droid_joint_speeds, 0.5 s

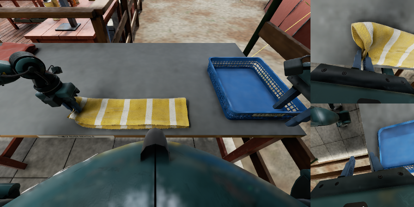R joints 108 90 -92 133 -78 102 -45, 291 -346 960, -1 0 -100, 100 1 -1, 45. L joints 90 73 -101 113 -88 74 -141, 396 314 829, 0 -14 -99, 0 -99 14, 8. Torso joints 321. Base. Head 0 52. Camera 104 0 1242, 62 0 -79, 0 -100 0

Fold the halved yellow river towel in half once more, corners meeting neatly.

[0.00, 0.00, 0.00, 0.00, 0.00, 0.00, 0.00, 0.59, 0.14, -0.09, 0.11, 0.09, 0.05, 0.26, 0.20, 0.94, 0.000, 0.000, 0.000, 0.000, 0.00, 0.00]
